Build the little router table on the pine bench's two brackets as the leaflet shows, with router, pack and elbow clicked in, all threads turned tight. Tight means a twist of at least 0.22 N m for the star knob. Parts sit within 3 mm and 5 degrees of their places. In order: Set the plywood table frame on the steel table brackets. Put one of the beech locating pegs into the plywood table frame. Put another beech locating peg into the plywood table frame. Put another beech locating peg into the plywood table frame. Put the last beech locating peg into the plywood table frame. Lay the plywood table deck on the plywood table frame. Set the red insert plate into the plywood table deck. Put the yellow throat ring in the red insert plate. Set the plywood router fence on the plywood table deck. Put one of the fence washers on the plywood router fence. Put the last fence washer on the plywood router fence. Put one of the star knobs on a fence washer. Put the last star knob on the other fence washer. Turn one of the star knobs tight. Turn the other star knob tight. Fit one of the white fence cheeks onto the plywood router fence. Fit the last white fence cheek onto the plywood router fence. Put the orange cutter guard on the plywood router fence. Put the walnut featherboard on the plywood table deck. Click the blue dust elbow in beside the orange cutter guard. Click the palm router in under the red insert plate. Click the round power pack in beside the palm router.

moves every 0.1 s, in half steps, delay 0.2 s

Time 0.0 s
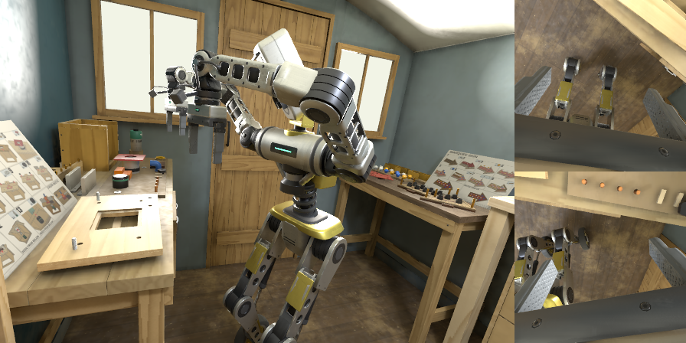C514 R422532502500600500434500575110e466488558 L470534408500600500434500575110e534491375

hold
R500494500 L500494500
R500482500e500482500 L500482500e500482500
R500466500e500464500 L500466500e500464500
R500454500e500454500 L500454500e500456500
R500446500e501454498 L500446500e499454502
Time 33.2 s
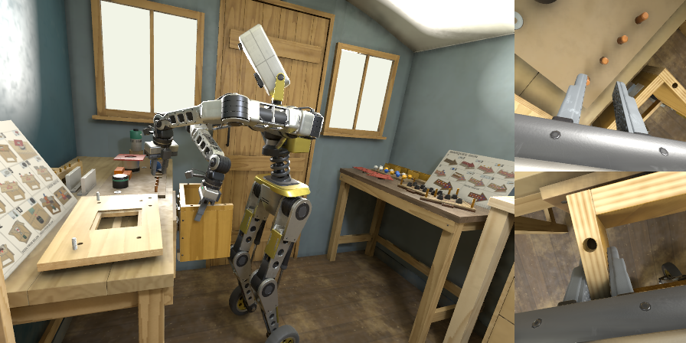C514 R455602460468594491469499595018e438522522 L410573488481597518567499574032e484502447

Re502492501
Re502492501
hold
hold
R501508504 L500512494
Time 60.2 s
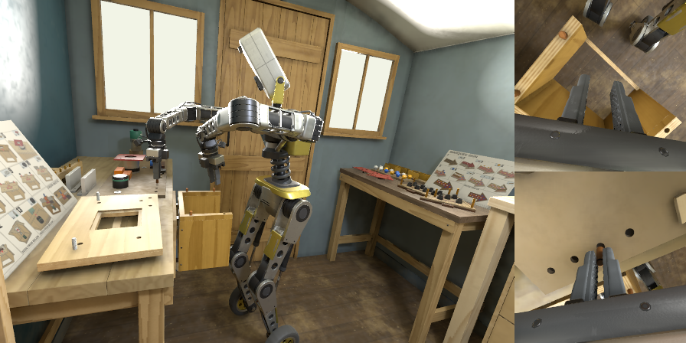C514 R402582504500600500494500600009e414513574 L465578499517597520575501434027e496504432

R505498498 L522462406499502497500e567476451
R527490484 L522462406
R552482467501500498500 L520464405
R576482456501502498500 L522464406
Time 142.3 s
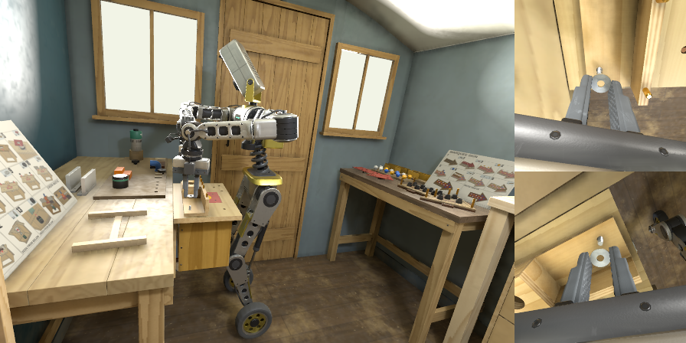C514 R429578519500600500493500600023e412512588 L452577450500600500600500506021e524512448

R498520499502500501500 L499522497
R494538500 L498540495
R494538500 L498538495
R497528501 L497526497
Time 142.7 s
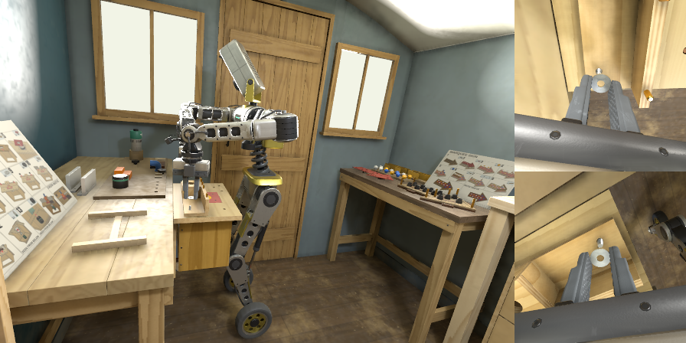C514 R429581519500600501493499600023e412515588 L452582450501600500600499506021e522512448

R499520502499500502500 L500520500
R500520500 L500520500
R500520500 L500520500
R500518500 L500518500
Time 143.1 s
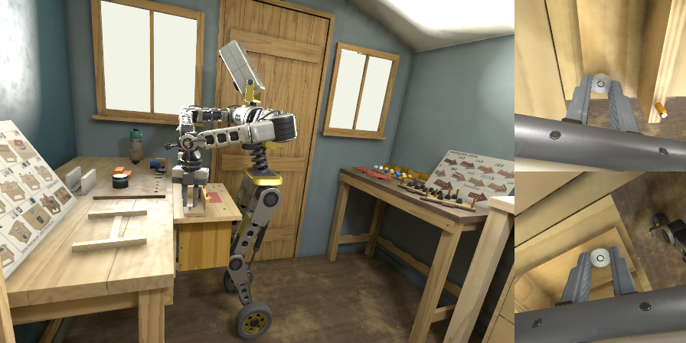C514 R428587519499600500493500600023e412517588 L452587449500600500600500506021e521512448

R500510500 L500510500
hold
hold
R500500500500500500514 L500500500500500500515
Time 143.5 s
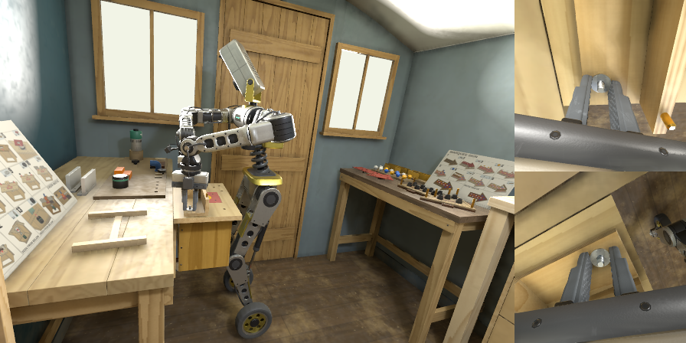C514 R428589519499600500493500600023e412519587 L452589449500600500600500506021e521513448

hold
hold
hold
R500486500 L498486499
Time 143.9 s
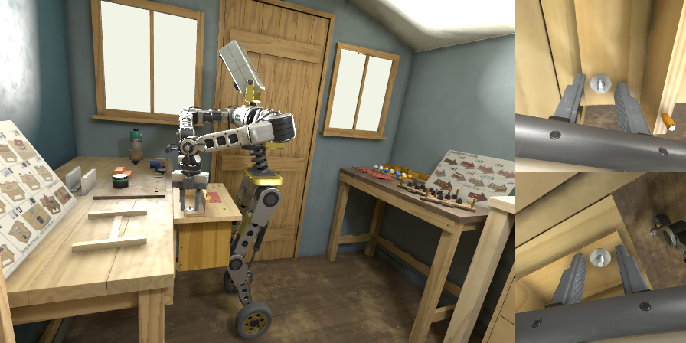C514 R428589519499600500493500600037e412519587 L452589449500600500600500506036e521513448

R498458499e496472505 L496458501
R481444512e486462516 L483440518
R450450534500502500500 L465440545
R426462551 L449450567500498500500
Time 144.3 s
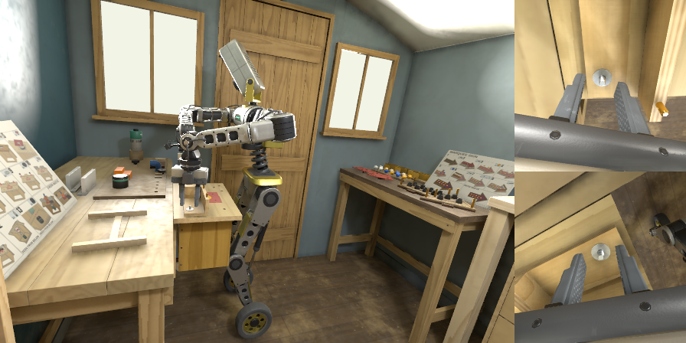C514 R427582520499600500493500600037e411514589 L450582451500600500600500507036e521512448

R415470557500502500500 L443462580
R414476559 L444472584500496500500
R414480559 L445478587
R413482561502500501520e484486560 L444482589499496502520e416470511
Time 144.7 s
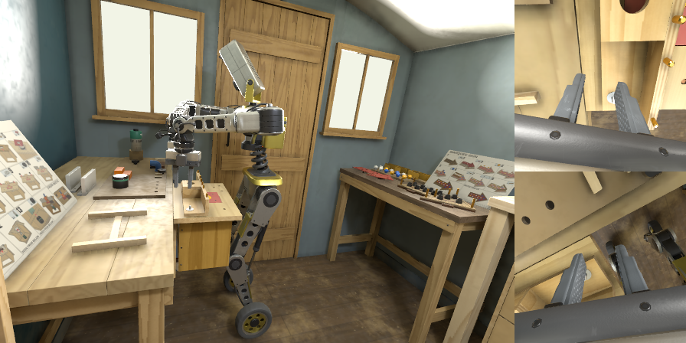C514 R410575532499600500495500600037e405511603 L439573467500600500600500508036e507507447

R413484561502502501500e486486554 L444486589499496502500e416468518
R415486562e490490554 L446486589499496502500
R413488561 L444490589502496501500
R413488561501502503500 L444492589502494501500
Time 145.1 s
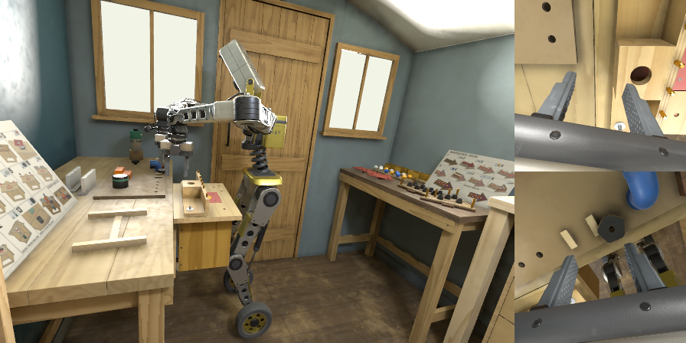C514 R391571545499600501495499600057e402508616 L427569486499600499599501511056e489501451

R414490559 L446492589500494500500
R414492559 L445492591499496502500
R413494561 L445496591499496502500e419486559
R415498564502502501500 L446500589502494501500
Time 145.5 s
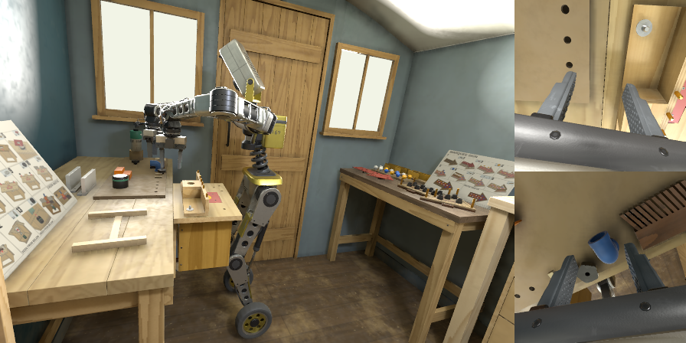C514 R373569558499600501496499600057e401509624 L415567506499600499599501515056e469498460

R415500562 L446498589502494501500
R416504560e500504500 L446502589499494502500
R419508557500502500500e500502487 L445504591499494502500
R435516548e498514482 L449508588502492501500
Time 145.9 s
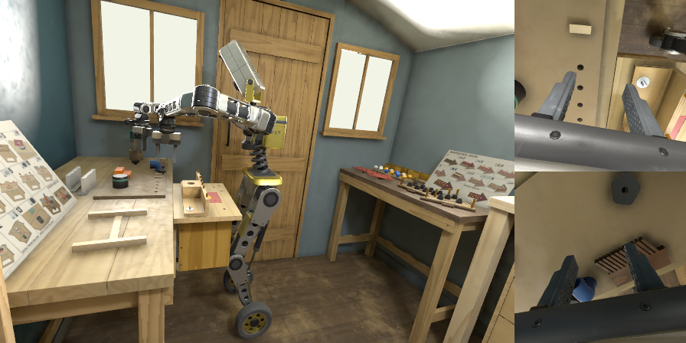C514 R354569572499600502497498600057e401510626 L403567526499600499598502519056e453497475

R457526532498502499500e500522487 L450514584502492501500
R477526518498502499500e501516492 L460522569502492501500
L474528546503492499500
L486524523503492499500
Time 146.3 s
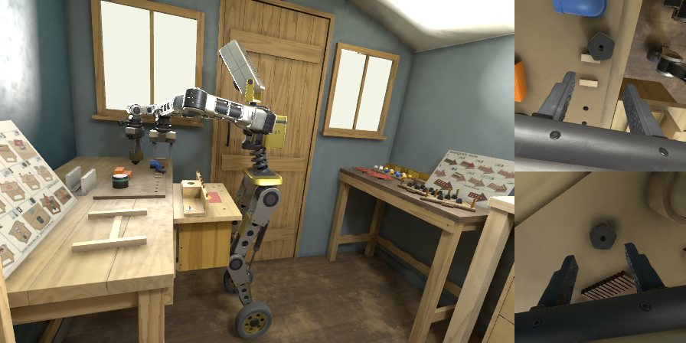C514 R344574580500600501499499600057e401513623 L393571544499600499597501525056e442501492

R501500498 L496514507500496500500
hold
hold
L498498499
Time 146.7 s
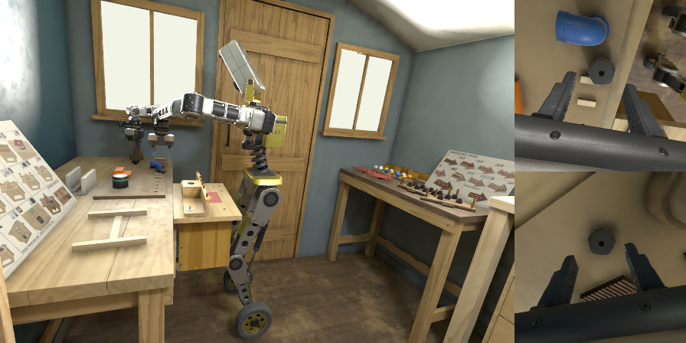C514 R344574580500600501499499600057e401513623 L391574547500600500596500528056e440503496

hold
hold
hold
R502526501498504499500 L504528499500498500500
R501554503498506499500 L507554498500496500500
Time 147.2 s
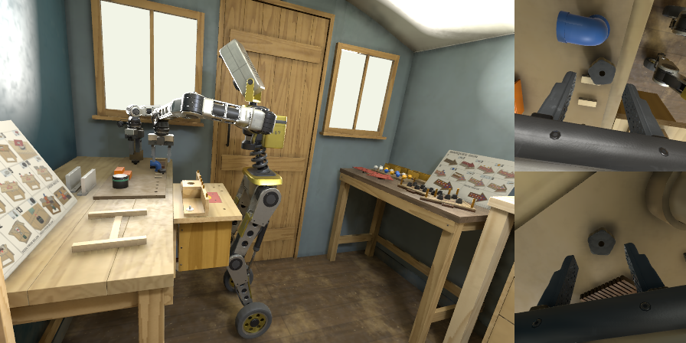C514 R344574580500600501499499600057e401513623 L391574546500600500596500528056e440503496

R499562504 L504562499e497528501
R498550499 L500550500e496522507
R500528500500500500500 L500528500e499510504
Le500504500
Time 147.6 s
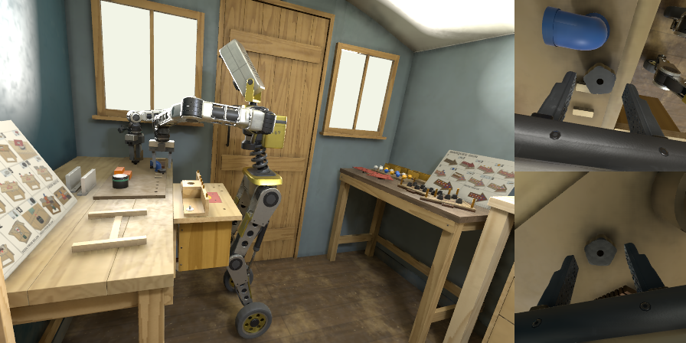C514 R344584580500600500502500600057e401519622 L392584546500600500595500530056e440509496

L500500500
hold
hold
R500500500500500500460 L500500500500500500460
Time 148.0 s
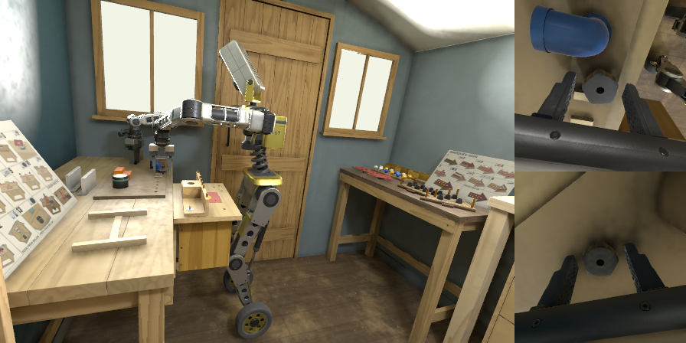C514 R344586580500600500502500600057e401520622 L392586546500600500595500530056e439509496

R500500500500500500460 L502500501500500500460
R500500500500500500460 L502500501500500500460
R500500500500500500490 L500500500500500500490
R502498501500500500490 L498498499500500500490
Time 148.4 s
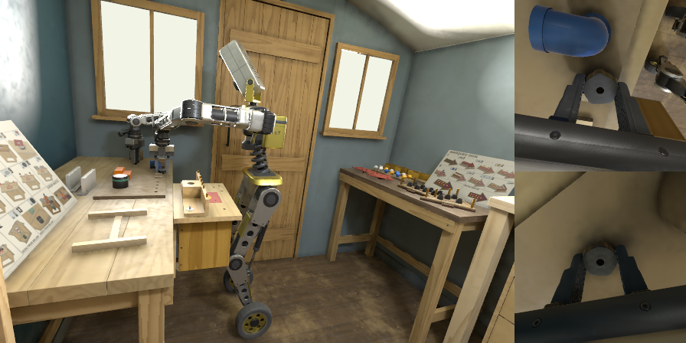C514 R344586580500600500502500600036e401520622 L392586546500600500595500530036e440509496

R503482499500500500490 L500484500502500501490
R505466498 L501470496
R522454484502500501500 L507466473
R541454472504498501500 L516470448499500502500
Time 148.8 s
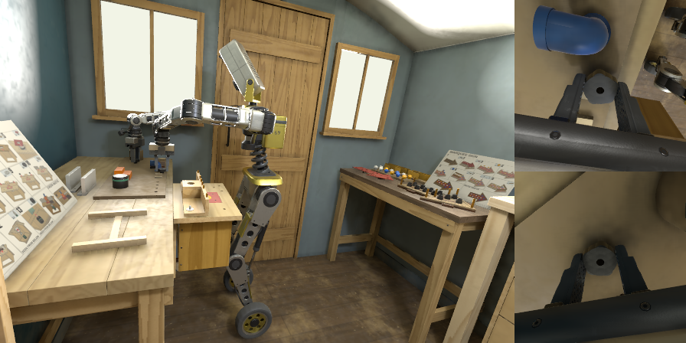C514 R344583580500600500502500600036e401518623 L392583546499600501595500530036e440508495

R563458458504498501500e500464519 L521470427e535472436
R582466452504498501500 L524468413e543472430
R592472453 L527470410e547478431
R596478459503498499500 L527470408499500497500e549482437
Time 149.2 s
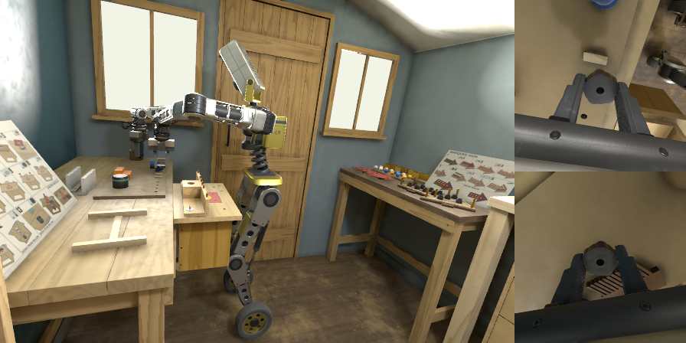C514 R357574571498600502500498600036e401511628 L396576531498600501595502530036e447503482

R600480467 L525468407e552482442
R603482472501498498500 L525468409e555486445
R603482476499498497500 L524468413e552488452
R605484479 L521468420499498497500e550490460
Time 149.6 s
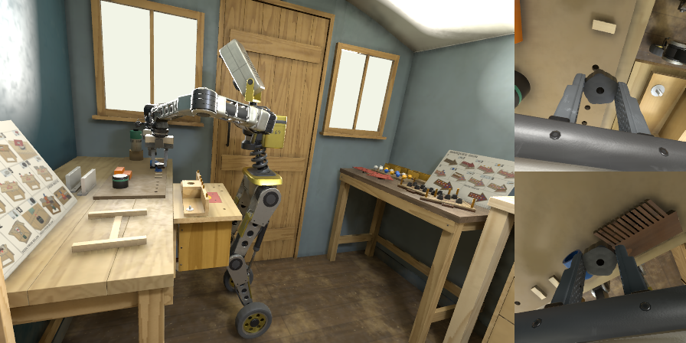C514 R378569564498600504499496600036e401507630 L402570512499600500595501530036e459499469

R605482483497500497500 L516470434e539490471
R606484486 L511474451
R603484489497500497500 L507486475500500500500
R596486491 L503496492
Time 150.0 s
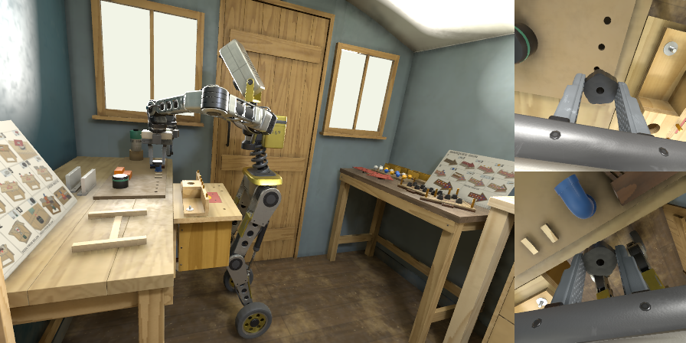C514 R401566560499600502499498600036e401504631 L405563497500600500595500531036e467497462

R578488493496500499500
R560490497
R534494499
hold
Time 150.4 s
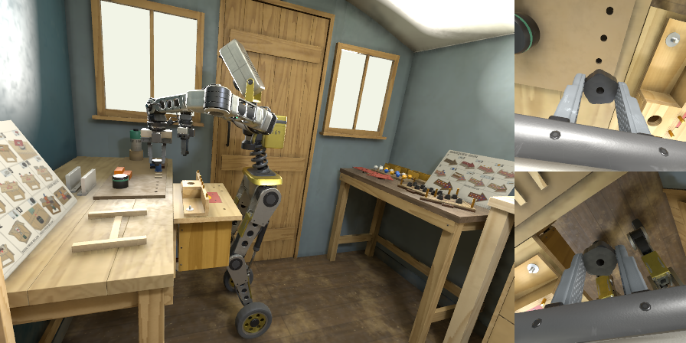C514 R419563559500600500499500600036e402502629 L406563496500600500595500531036e468497461

hold
L500500500
B500500501
B503500509
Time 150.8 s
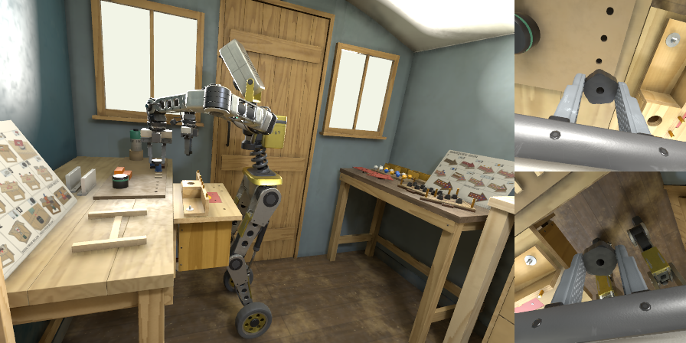C514 R420563558500600500499500600036e402502628 L406563496500600500595500531036e468497461

B507500525
B512501542
L501502496 B516501555
R501500496500498500500 L501500496 B519501563
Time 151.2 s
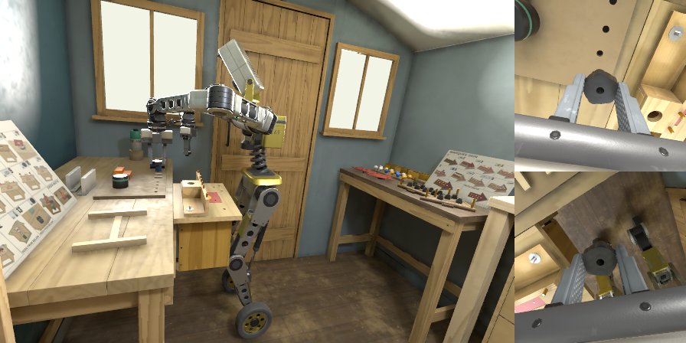C514 R419563552500600500492500600036e396502620 L409563489500600500593500537036e474497458

L501500498 B520501566
B519501564
B516501556
B512500542
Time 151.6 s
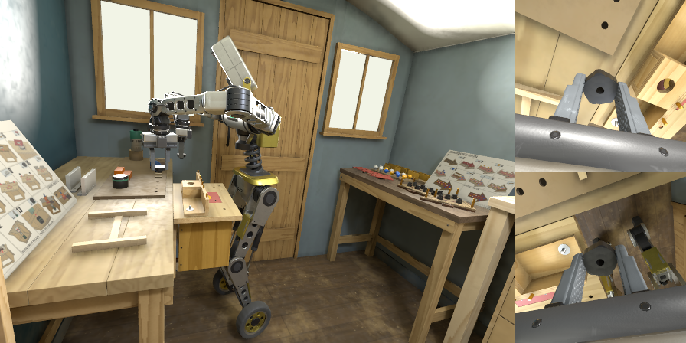C514 R418563532500600500472500596036e382502595 L420563468500600500584500554036e490497451

B507500526
R499500504 L499498504 B502500512
L497498503 B497500515
L499498502 B493500530
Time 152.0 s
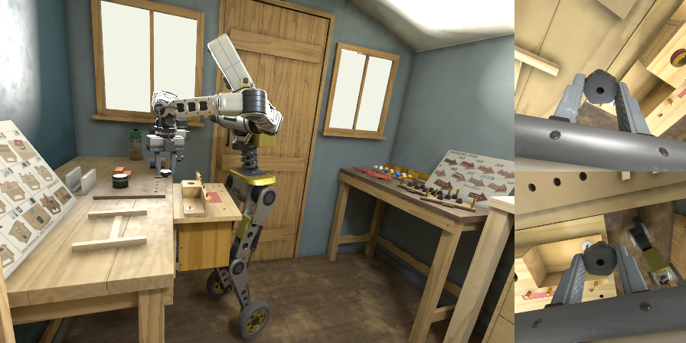C514 R419563523500600500463500593036e378502583 L427563460500600500579500562036e498497449

L503500499 B491500546
B490500551
B491500545
B494500529
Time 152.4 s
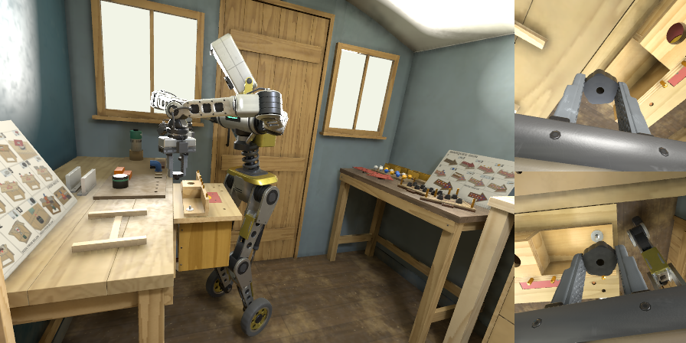C514 R428563518500600500453500588036e380502572 L444563455500600500571500571036e515497453

hold
hold
L497500501
hold
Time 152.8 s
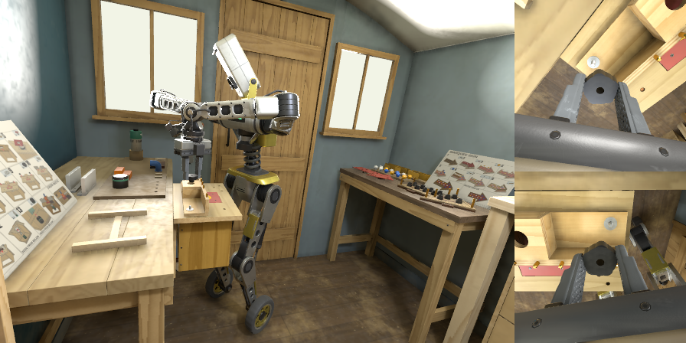C514 R432563515500600500448500586036e381502567 L451563454500600500567500574036e522497455

hold
hold
R492512510500498500500 L502524488
R485522518501494498500 L505550479500498500500
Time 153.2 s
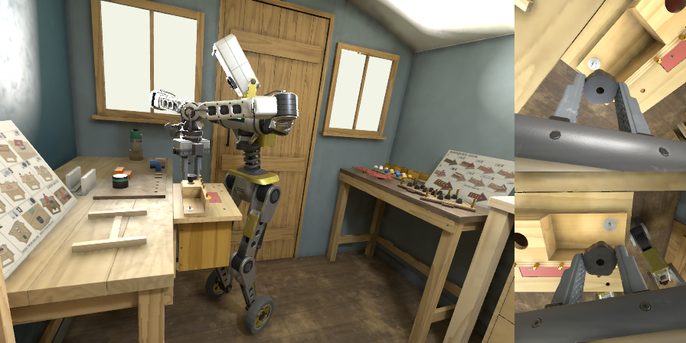C514 R432563515500600500448500586036e381502567 L450563454500600500567500574036e522497455

R484526516500494500500 L507558479
R488524511502494501500 L503548486500498500500
R494516506 L503528492
L501510498
